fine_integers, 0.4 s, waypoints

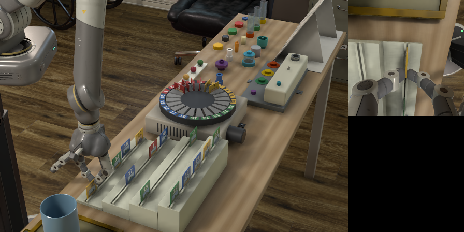R 351 -270 68, 0 0 -100, -93 37 0, 0, tips 0 -12 176, 30 123 158, 0 10 178, -30 124 158. Base. Camera 678 -1537 1104, -6 84 -54, 100 7 0
35120,-27033,6804,-17581,26025,33,0,0,-1225,17557,3034,12311,15834,0,978,17771,-3034,12384,15784,0,0,0

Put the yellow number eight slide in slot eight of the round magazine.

36603,-25143,9758,-17399,26141,30,0,0,-149,17088,3034,10990,16864,0,-682,17015,-3034,11027,16856,-9,0,-1
